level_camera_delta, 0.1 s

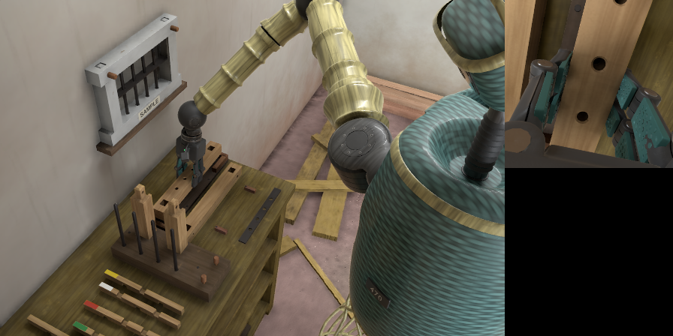R -155 1143 1146, -7 99 -13, -90 -1 45, 44. Base. Camera 1214, 3 69 72, 100 -4 0

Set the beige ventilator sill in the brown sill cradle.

R500513499500501500485 B500500500
